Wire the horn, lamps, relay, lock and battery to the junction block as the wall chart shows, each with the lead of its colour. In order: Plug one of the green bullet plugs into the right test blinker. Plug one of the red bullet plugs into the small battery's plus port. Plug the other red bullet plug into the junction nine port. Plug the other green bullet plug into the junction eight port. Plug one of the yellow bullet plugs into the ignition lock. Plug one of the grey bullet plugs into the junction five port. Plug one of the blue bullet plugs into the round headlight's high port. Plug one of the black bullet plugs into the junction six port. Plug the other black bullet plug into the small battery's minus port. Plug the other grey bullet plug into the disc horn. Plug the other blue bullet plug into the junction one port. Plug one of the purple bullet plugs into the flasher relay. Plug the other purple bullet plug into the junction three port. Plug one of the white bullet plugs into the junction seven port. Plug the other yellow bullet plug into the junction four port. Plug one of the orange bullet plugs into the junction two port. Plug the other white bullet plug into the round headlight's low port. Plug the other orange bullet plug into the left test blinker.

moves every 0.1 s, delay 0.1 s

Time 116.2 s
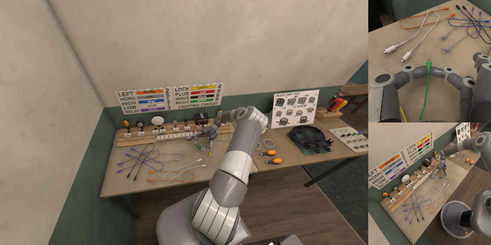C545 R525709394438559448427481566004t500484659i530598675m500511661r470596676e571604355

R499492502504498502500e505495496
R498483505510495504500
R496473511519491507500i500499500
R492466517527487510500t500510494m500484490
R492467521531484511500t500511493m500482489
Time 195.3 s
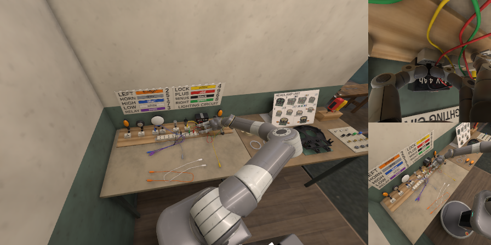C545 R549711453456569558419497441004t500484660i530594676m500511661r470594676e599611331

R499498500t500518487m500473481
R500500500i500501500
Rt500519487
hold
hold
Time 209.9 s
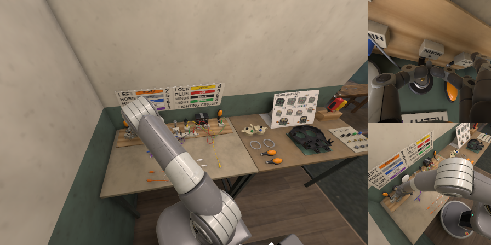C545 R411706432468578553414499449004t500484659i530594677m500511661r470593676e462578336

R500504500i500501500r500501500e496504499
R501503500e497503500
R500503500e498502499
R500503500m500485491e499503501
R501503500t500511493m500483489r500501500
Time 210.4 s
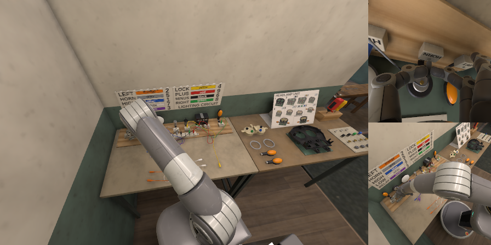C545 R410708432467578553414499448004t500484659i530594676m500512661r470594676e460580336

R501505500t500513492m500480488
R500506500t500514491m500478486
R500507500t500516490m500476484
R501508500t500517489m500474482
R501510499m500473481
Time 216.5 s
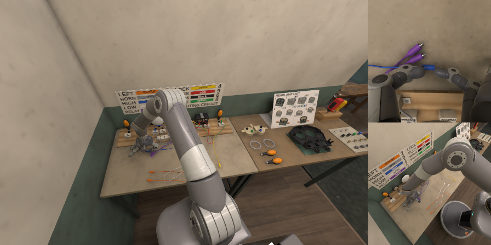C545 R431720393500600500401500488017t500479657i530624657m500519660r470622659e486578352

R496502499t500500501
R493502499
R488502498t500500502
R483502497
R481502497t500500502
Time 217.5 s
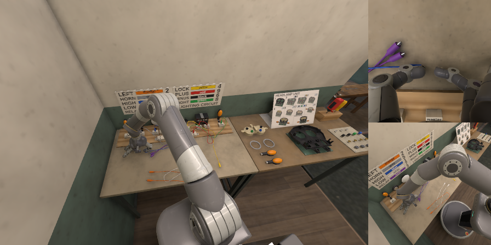C545 R420719391500600501401500488016t500480658i530624657m500519660r470622659e479582351

R500485500
R501478500t500500499
R501480499
R500486500
R500493500
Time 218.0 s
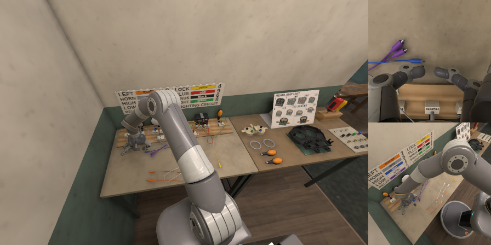C545 R420711391500600501401500487016t500479658i530624657m500519660r470622659e481576349

R500498500
hold
hold
R501493500500505503500
R504488500500511506500
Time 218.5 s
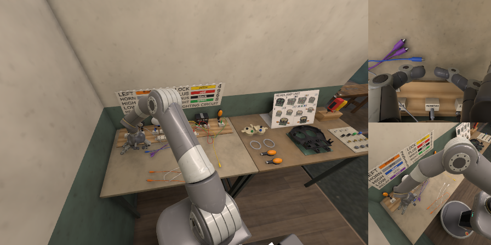C545 R420710391500600501401500488016t500479658i530624657m500519660r470622659e481575348

R509489500500520511500
R512494500499528516500
R515499499497531520500
R516502499495532521500
R515503500492532521500
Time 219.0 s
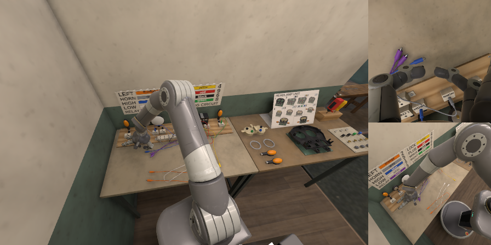C545 R424706391477597504407477529017t500479658i530624657m500519660r470622659e495566348

R514504499490531522500i500500499
R514505499488529521500
R514504500488526520500i500501499
R513504500487523520500
R512504499485522521500
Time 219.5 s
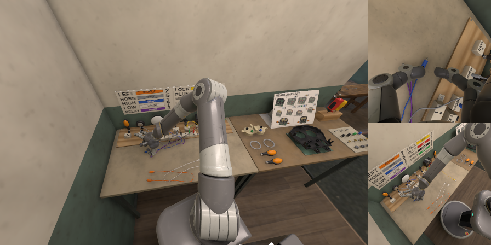C545 R431707391446583510452460578017t500479658i530624657m500519660r470622659e525573357

R511505500484521521500
R509506500484519520500
R505508499486515517500
R501509499490510512500
R498508500494505507500
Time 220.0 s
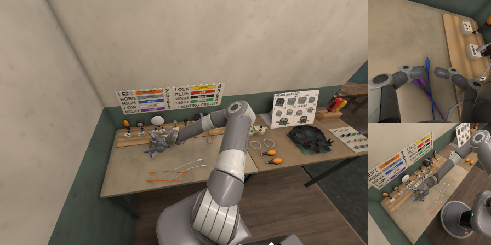C545 R436710390424564514498477597017t500479658i530625657m500519660r470622659e562603360

R498505500497502504500
hold
hold
hold
R495506502
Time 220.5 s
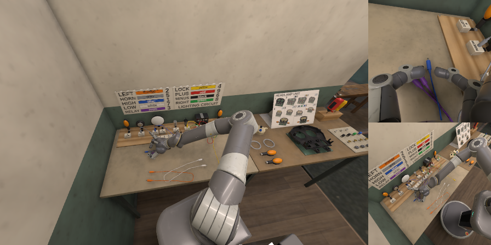C545 R435712390420559514504482598017t500479658i530625657m500519660r470622659e567613359

R491511504501500500500
R488514504
R489516503r500504496
R493515502
R497512501499500500500
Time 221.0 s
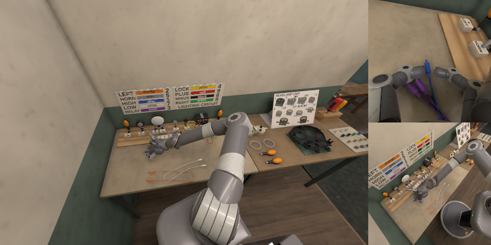C545 R431717392421559515504480598017t500479658i530625657m500519660r470624658e563618362

R500508501
R501508501t500504500m500496500r500501499
Rt500505500m500495500
R501507501r500499500
Rt500504500m500495500
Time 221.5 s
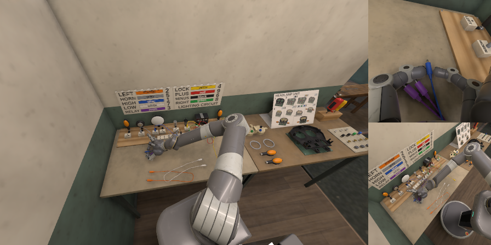C545 R429720393421559515503479598012t500481658i530625657m500516660r470626656e561620363

Rt500504500m500495500
Rt500504500m500495500
Rt500499500m500498500
Rt500505497i500497503m500490495r500498502
Rt500512493i500493506m500481488r500495505
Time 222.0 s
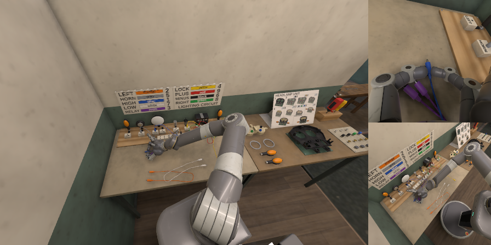C545 R430720393421559515503479598005t500484658i530625657m500512661r470625657e561620363

Rt500516490i500493506m500475482r500491508
Ri500492506r500489509
R501504501t500516490i500492506r500490508
R501500501t500517490i500492506r500490508
R501493500i500492505m500475482
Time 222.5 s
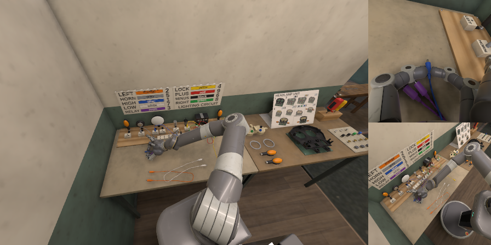C545 R430720393421559516503479598004t500484658i530615664m500511661r470620661e561620363

R500486499i500492505m500475483r500492506
R500481499t500518488i500492505r500492505
R500481500t500516490i500492505m500480488r500494504
R500485500t500512492i500492505m500485492r500492505
R500490500t500510493i500493503m500488494r500492505
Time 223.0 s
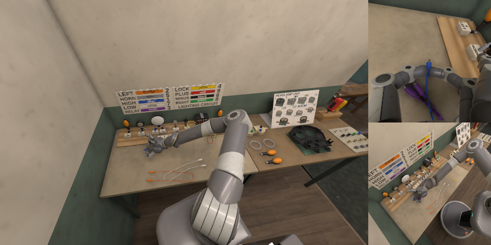C545 R430712392421559515504481598004t500483660i530604672m500510659r470609669e562613362

Ri500497502r500494503
Ri500499500
Ri500498500r500498501
Rt500510494i500499500r500497501
Ri500498501
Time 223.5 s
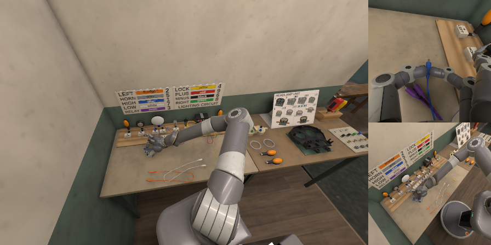C545 R430710392421559515504481598004t500483660i530597676m500510660r470601674e562611361

hold
Rm500487493r500497501
hold
R500498500502499499500
R501494502506496498500
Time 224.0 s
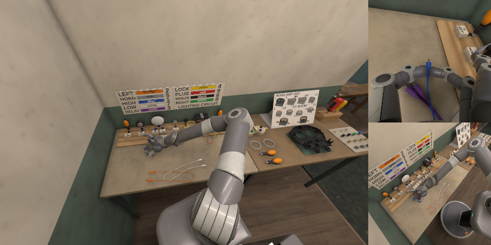C545 R430710392421559515504481598004t500483660i530595677m500510660r470596676e562611361

R504491505513491496500
R507490509521485493500t500511493m500486492
R509491512527480490500t500512492m500484490
R510493514529478489500t500514491m500481488
R510494515529478489500t500515490m500479486
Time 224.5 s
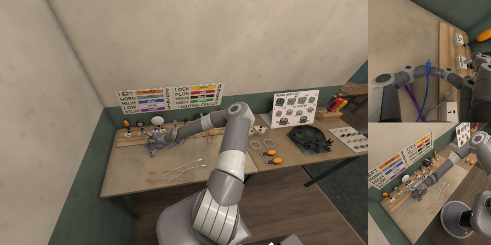C545 R433706396424563516479452585004t500483660i530595677m500510660r470596676e559601361

R511494515528477489500t500517489m500477484
R511494515527477489500t500518488m500475483
R510495514527477489500r500499500
R510495514527476488500t500519487
R510494515527476488500
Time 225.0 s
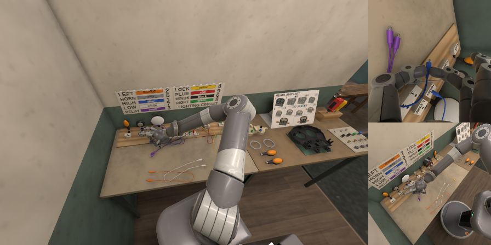C545 R439703404430568519438428531003t500483660i530595677m500510660r470595676e556592359

R510495514526476488500
R511495514525475487500
R511495514525475487500
R510494515525475487500
R510495514524474487500
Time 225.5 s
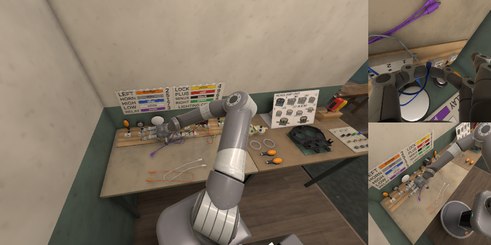C545 R445700413436574523425447461003t500483660i530595677m500510660r470594676e555586357

R510496514523474486500
R510499514522475487500
R508503512519478488500
R507507509514483491500
R503508505509489494500
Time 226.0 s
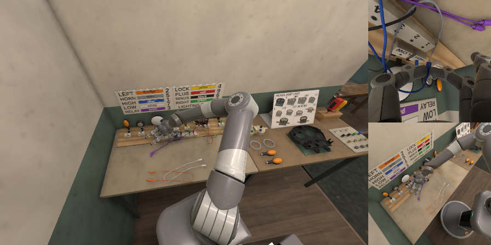C545 R451699420444578527449492415003t500483660i530595677m500510660r470594676e556587357

R502508502505494497500
R500504500
Rt500517489i500499500m500479487r500499501
Rt500514491i500497501m500484491r500496502
R500500500t500511493m500488494r500497502
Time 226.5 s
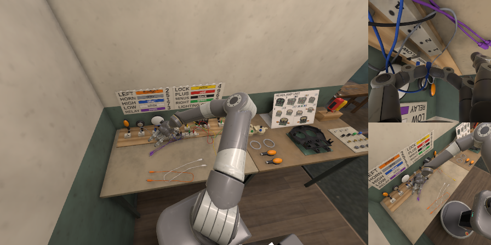C545 R452702422445579527459503409003t500483660i530595677m500510660r470594676e555588358

Ri500499500r500499501
Rm500487493r500501499
hold
R500500500501500500500i500502499r500502499
R500502499503500499500
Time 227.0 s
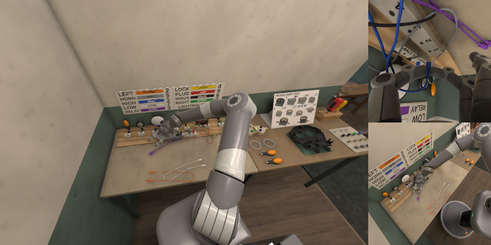C545 R452702422445579527459503409004t500483660i530592677m500510660r470592677e555588358

R499505498504499499500
R499506498504499498500
R501504500504500498500
R500502500503500499500t500512492m500486492
R500503500e485493499
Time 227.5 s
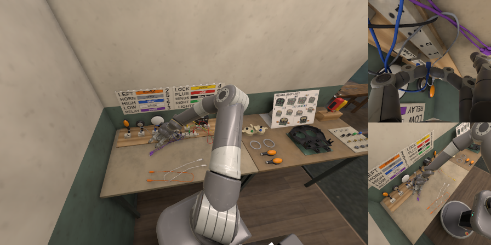C545 R452705421446578532460510409004t500483660i530594676m500510660r470594676e541578357

R501506501t500511493m500487493e494501502
R501507501e494502502
R500507500e493501502
R500505499e494501501
R500503500e496500501
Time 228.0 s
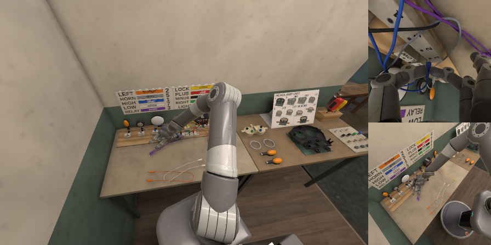C545 R452707421447578533460511409004t500483660i530594676m500510660r470594676e536577358

Re498501501
R500503500t500513492m500485491
Rt500514491i500501500m500482489
R501504500t500516490m500480487
R500506500t500517489m500478486
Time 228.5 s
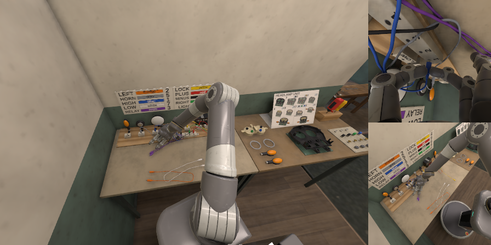C545 R452708421447578533460511409003t500483660i530594676m500510660r470594676e535577358

R500507500t500519488m500476484
R500508499t500520487m500475483
R501509499
R500510499t500520486m500476485
R500510498
